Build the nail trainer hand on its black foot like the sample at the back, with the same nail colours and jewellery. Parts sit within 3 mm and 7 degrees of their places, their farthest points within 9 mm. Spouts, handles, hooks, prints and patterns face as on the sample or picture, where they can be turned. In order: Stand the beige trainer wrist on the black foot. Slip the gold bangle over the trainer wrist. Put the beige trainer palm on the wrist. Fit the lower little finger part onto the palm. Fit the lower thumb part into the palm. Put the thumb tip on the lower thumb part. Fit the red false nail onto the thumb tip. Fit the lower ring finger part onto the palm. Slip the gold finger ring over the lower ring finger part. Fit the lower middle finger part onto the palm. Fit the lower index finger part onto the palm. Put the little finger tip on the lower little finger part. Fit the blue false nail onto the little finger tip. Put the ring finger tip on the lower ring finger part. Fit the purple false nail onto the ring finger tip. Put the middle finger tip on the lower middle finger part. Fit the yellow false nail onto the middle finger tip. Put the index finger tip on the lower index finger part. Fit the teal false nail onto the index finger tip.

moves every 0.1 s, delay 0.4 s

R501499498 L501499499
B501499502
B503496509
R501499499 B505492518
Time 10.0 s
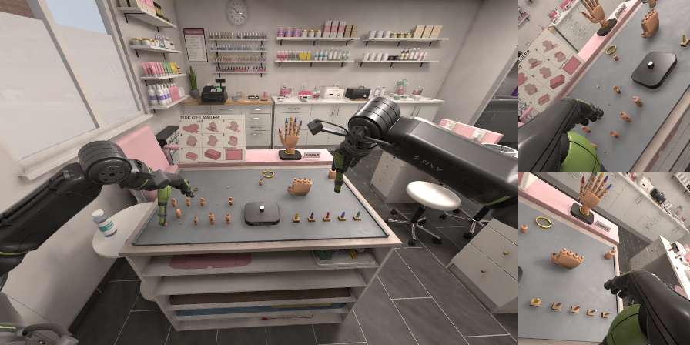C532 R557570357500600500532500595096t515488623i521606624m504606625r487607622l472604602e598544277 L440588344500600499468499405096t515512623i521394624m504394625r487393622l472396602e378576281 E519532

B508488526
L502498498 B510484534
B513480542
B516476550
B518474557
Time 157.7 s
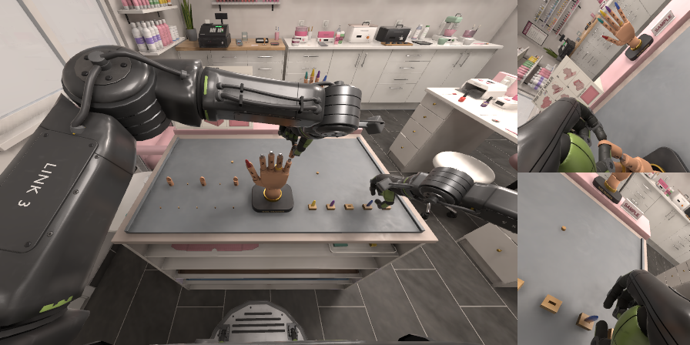C546 R596619335501600500509500600008t517530606i518564608m506543574r490540566l479539559e632554245 L523576346481597515504516401000t518464606i519445608m506455563r490458556l478458551e456523306 E499546

R499506498i500495500 L497507499
Rt500501500i500495500 L497508498
R499498499t501502500i501495500 L497509499501500501500
Rt500503500i500495499 L498511500e502512503
Rt500503500i500497499 L498511500e501517505
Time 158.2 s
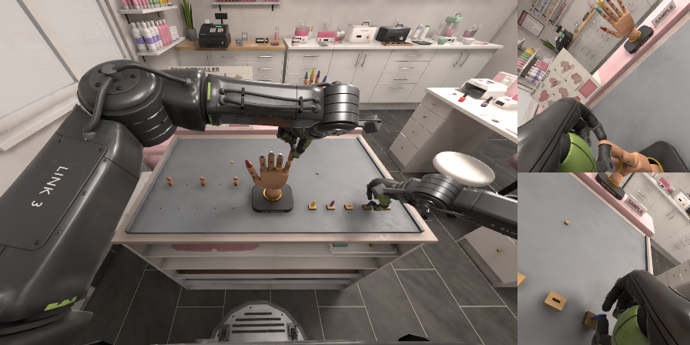C546 R596626335501600500509500600001t517535606i518559608m506543574r490540566l479539559e631555247 L522579346480598509508511401000t518464606i519445608m506455563r490458556l478458551e456527307 E499546

Rt500501499i501497498 L497511500500500501500e500514504
Rt501509495i502490494m500500498r500500498l500501498 L496511499
Rt502515490i503485489m500500497r500500497l500500497 L497509499
Rt503517488i504483487m500500497 L498503500
Rt503518489i504482487m500500497r500500497l501500498 L498498500
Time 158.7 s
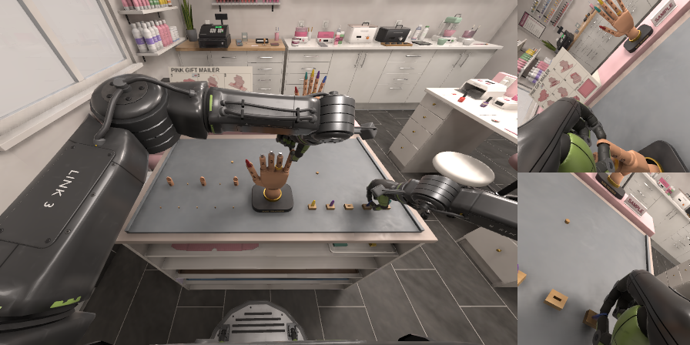C546 R596626336501600500509500600000t517537607i519553608m506543574r490540566l479539559e631555248 L522582347480597511507512401000t517464605i519444607m506455563r490458556l478458551e456532310 E499546

Rm500500497r500500497l501501498 L499497500
Rm500500497l501501498 L499498499
Ri504482486m500500497r500500497l500500498
Rm500500497l500500498
hold
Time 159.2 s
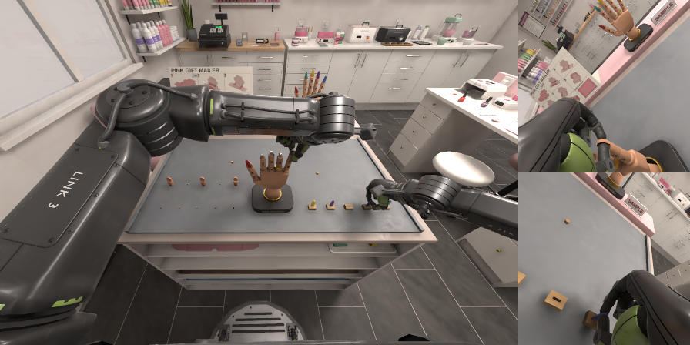C546 R596626336501600500508500600000t517538606i519552608m507543571r490540563l479539556e631555248 L521582346479597510507512401000t517464605i519444607m506455563r490458556l478458551e456533309 E499546

Rm500500497r500501498l500501498
hold
L499499498
Rm500501499r499501499l500501499
hold
hold
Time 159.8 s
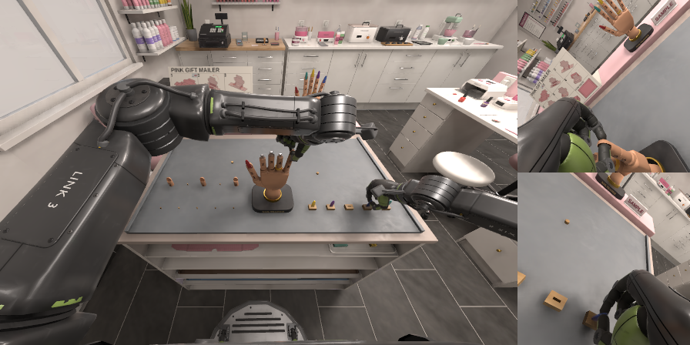C546 R596626335501600500508500600000t517538606i519552608m507543565r490540559l479540553e631555247 L522582346479597510507512401000t517464606i519445608m506455563r490458556l478458551e456533309 E499546

Rm500501499r500501499 Lt501496498i501503498
Lt500500499i500501500
L500498499t500502500i500498500
R499498498 Lt500505501i499496500
R499491499 L499497499t500508501i499490499m500501503r500501502l500501501
R498481499 L499496498t500508502m500501506r501503503l501503503
R491470499501501501500 L500489498t500503500i499494500r500501506l501502505
R482464501 L500482499m500500506
R469465503501500502500 L492476503501501498500m500500505r500501503l500500502
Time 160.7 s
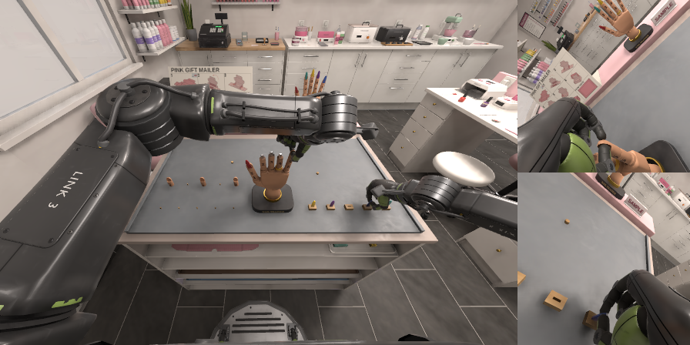C546 R596626335501600500509500600000t517538606i519552608m507545563r490542556l478542551e631555247 L522581346479597511507512401002t517466606i518443608m506455563r490458556l478458551e456532309 E499546

R459467505501500503500 L481474507501502497500m500501505r500500502l500500502
R455468505502501502500 L465480512501503496500r500500502
R454469505502501502500e492487530 L454489515502504495500r500499503e449497500
R454469504502501503500e490485531 L452499515503504495500i500501500r500500502l500500502
R455469503502501503500e488485531 L455508513502504495500r500500502
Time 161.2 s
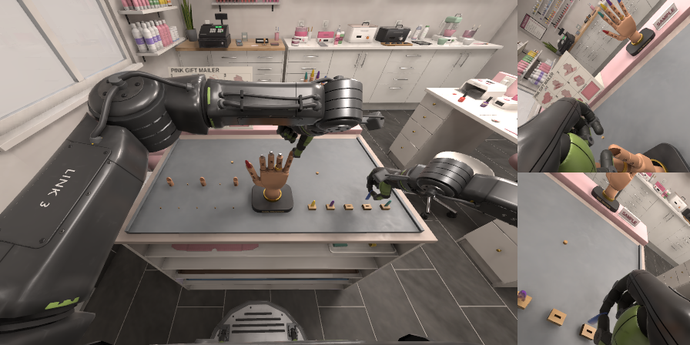C546 R588611336498600501509499600000t517539606i519552609m507545562r490542556l478542551e631554249 L521574347480597511507513401012t517472606i517434608m506456571r490460562l479461556e454530309 E499546

R456470503502501503500e484483533 L460521512502504495500
R456469504502501503500e481483534 L464532511502504496500l501500501
R456468504502500503500 L466538510501503497500
R456469504502500503500 L467541510501503497500
R456470504502501503500 L471543508502502496500
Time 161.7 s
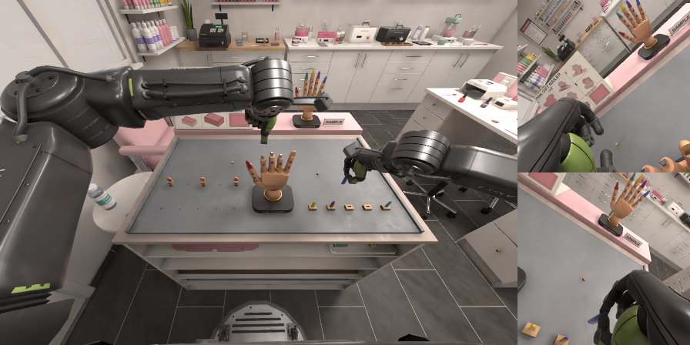C546 R564595339493600505511495599000t517539606i519552609m507545562r490542556l478542551e626547265 L500571355490598516501516401011t517472606i517434608m506457574r490460565l478461558e429530308 E499546

R457471504501501503500 L475544506502502497500e478527492
R461473503502501503500 L482547505501502498500e485526494
R469479502 L488546503e492524496
R481490501501500501500 L494542501500500499500e497524498
R492501500 L498535500e501519500
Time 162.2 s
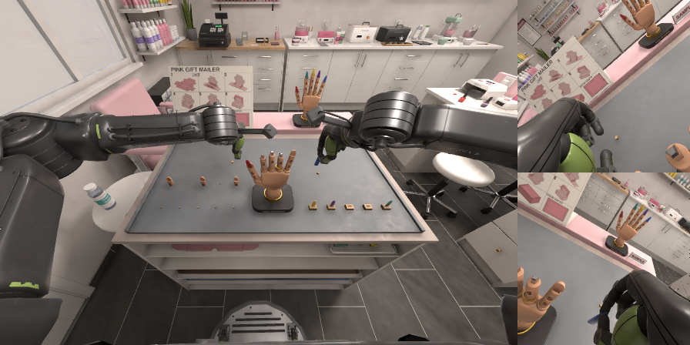C546 R540578342488599509513492599000t517539606i519552609m507545562r490542556l478542551e614537283 L482592361498598519496519402011t517472606i517434608m506457574r490460566l479461559e408545304 E499546

R498503499 L500525499
R500501498500500501500 L501517498
L501507499
hold
hold
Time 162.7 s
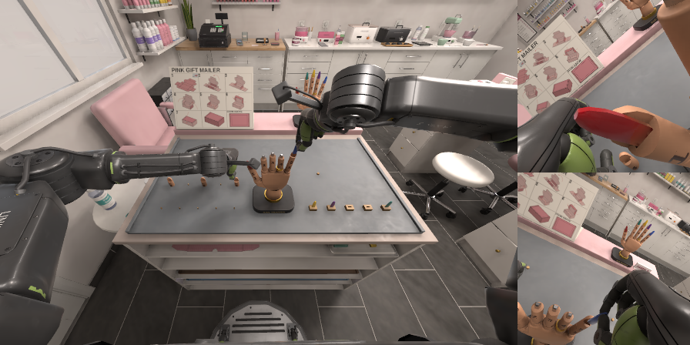C546 R526570343485598511514491599000t517539606i519552609m507545562r490542556l478542551e604531292 L477617363501598519495519402011t517472606i517434608m506457574r490460566l479461559e404558302 E499546

hold
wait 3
L501498499
hold
hold
L499499499
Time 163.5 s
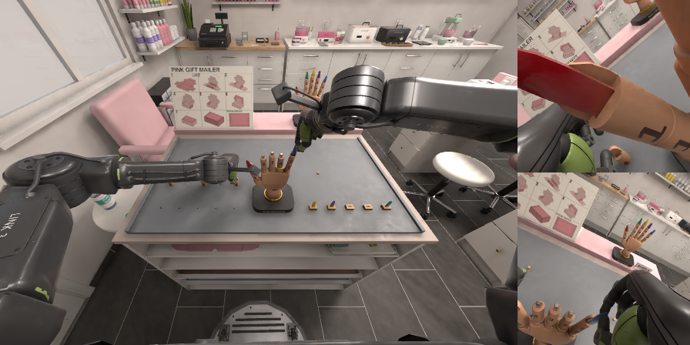C546 R525570343484598511514491599000t517539606i519552609m507545562r490542556l478542551e604531292 L477621363501598519495519402011t517472606i517434608m506457574r490460566l479461559e405560302 E499546

R500500499
R500502500500498499500
R500504502501496498500
R500502502501497498500
hold
hold
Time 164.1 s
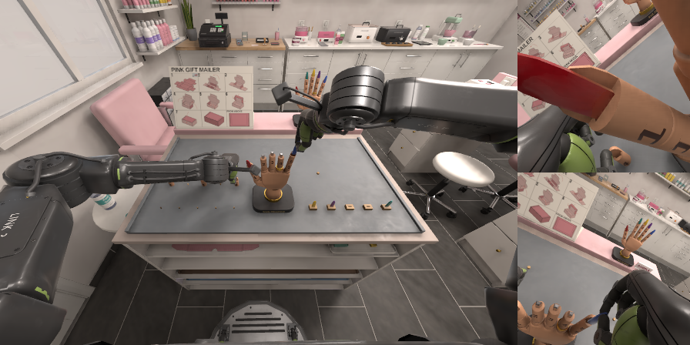C546 R525570343484598511514491599000t517539606i519552609m507545562r490542556l478542551e604531292 L477621363501598519495519402011t517472606i517434608m506457574r490460566l479461559e405560302 E499546

hold
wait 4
R499499499499499501500t504517489i504481485r500501499 L500507500501501500500t500495500i500505500
R499500499 L500514500501502500500
R499502500 L499515500500502500500i500505500
R499503500 L499512500i500505500
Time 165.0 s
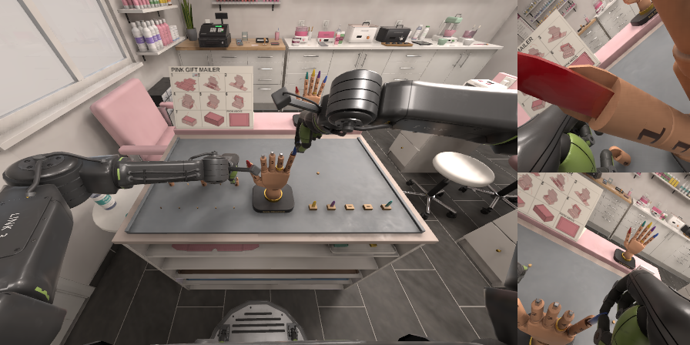C546 R526572344486598511510490599000t517539606i519552609m507545562r490542556l478542551e604532292 L477621363501598519495519402011t517472606i517434608m506457574r490460566l479461559e405560302 E499546

R499505499 L500507499t500499500i500505500
R499506498 Lt500498500i500505500
R499506498 L500500499t501498501i501505500
R498507499 Lt501502501i501505500
R498510499 Lt501500499i501502498
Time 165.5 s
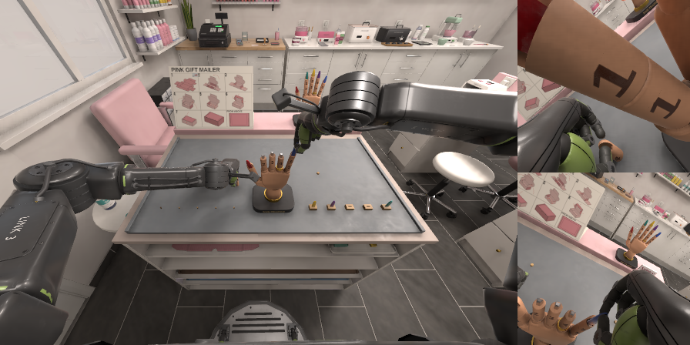C546 R525573344485598510510491599000t517538606i519552609m507545562r490543556l478542551e604533292 L477628363501598520493520402003t517466606i518441608m506457574r490460566l479461559e405564301 E499546

R498512499499500501500 Lt501496498i501504497m500500498r500500497l500500498
R498509499 Lt501493497i501505496m500500497
Lt500496498i500503498m500500497r500500497l501500497
R499503499 Lt500495498i500504498m500500497r500500497
R500500499i504483487 Lm500500497r500500497l501499498
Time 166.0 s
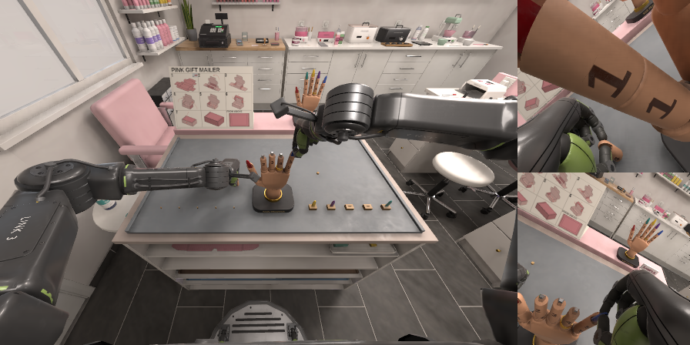C546 R525576345485598511510491599000t518538606i519552609m507545562r490543556l478542551e604534293 L477628364501598520493520402001t518467606i519445608m506457574r490460566l479461559e405565302 E499546

Lt501496498i501505498m500500497r500500497l500500498
Lt501495498m500500497r500500497l500500498
R500500498 Lt501494498i501506497m500500497l500500498
L499500499t501493497i501507497m500500497r500499497l500499498
Lm500500497l500499498
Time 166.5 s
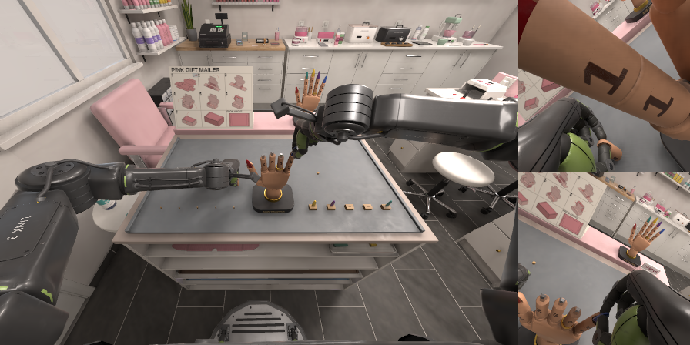C546 R524577345484598510510492599000t518537606i519551607m507545562r490543556l478542551e604535293 L477628364501598520493520402000t517465606i519445608m506457569r490460561l479460555e405565302 E499546

Rt503514492i503487491 Lm500499498
R500499499t501505497i501495497 Lm500499498r500499499l500499499
Rt500499500i500501500
R500498499t500496500i500503500
Rt500494500i499505500 L499499499m500499500r499499499l500499499
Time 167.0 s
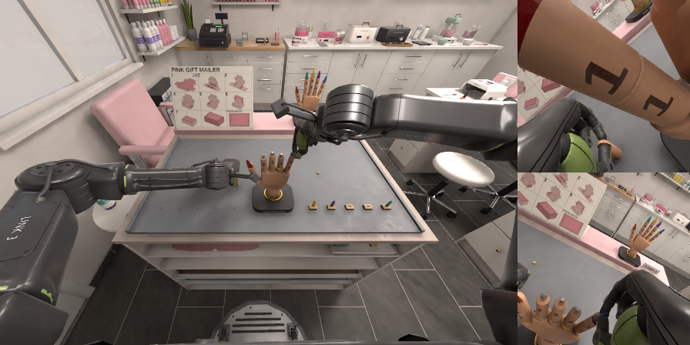C546 R524577345484598510510492599000t518537606i519551607m507545562r490543556l478542551e604535293 L477628363501598520493520402000t517465606i519445608m506457564r490459558l479460552e405565302 E499546

R500498499t500491501i498513500m500499505r500498504l500500503 L499492499
R500496499t500496500i499510500m500498507r500499504l500499503 L499483499
R501489499m500498508r500498507l501498506 L501470499e498483501
R503484499i500501500m500500506l500499503 L503459498e499475502
R510489497500500499500m500501505r500500504l500500503 L507453496500499500500e502474503
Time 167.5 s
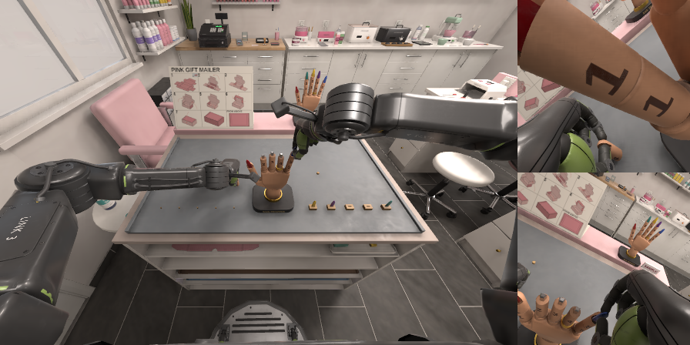C546 R525577344484598510510492599002t518533606i519555608m507545563r490543556l478542551e604535293 L477628363501598520493520402000t517465606i519445608m506455563r490458556l478458551e405564302 E499546

R518499495499500498500r500500502l500500502 L511451493500498500500e507474504
R525518493498500497500r500500502 L515451492499498500500
R530535492498500496500r500500502 L518451492499498500500
R532542491498500496500r500500502l500500501 L519452491499498501500
R532543491497500496500e520519480 L519452490500497501500e520472506
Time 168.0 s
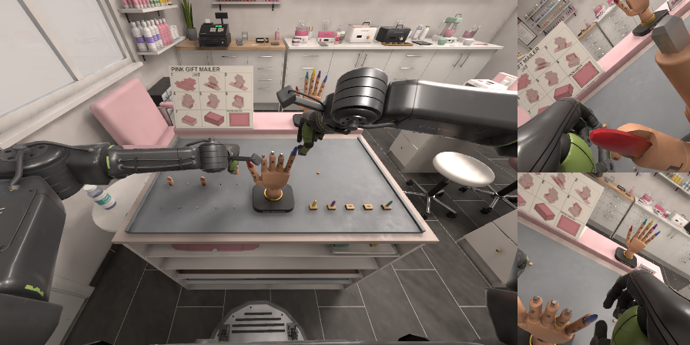C546 R528572344485598509510492599009t518530606i518564608m507544573r490541564l478540557e606533291 L479608362501598520494520402000t517465606i519445608m506455563r490458556l478458551e405555302 E499546

R531542491497500496500e518517480 L518453490500497500500e518471503
R531541490498500496500l501499501e516518480 L519453490499498500500
R531540490498500496500 L522460488499497500500
R530540491497500496500 L526470487499496500500
R526536493498500497500 L532485485499496500500
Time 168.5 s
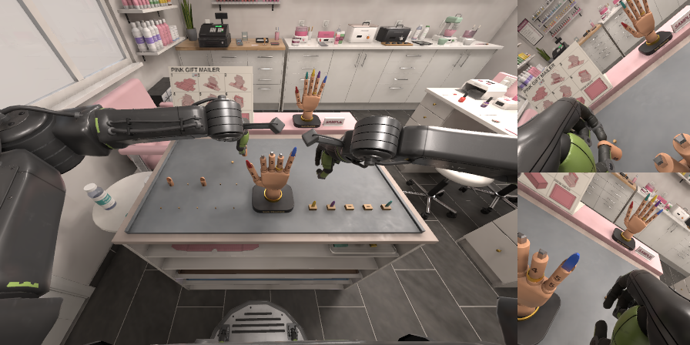C546 R545592340492600504509496599009t518530606i518564608m507544574r490541566l478540559e616542282 L488582358499598519498519402000t517465606i519445608m506455563r490458556l478458551e412540305 E499546

R521530494499500497500 L535498483499495500500
R513522496499500498500 L533504483499495500500
R505514498 L528506485499496500500e532497503
R500506498 L516508490
L506508495
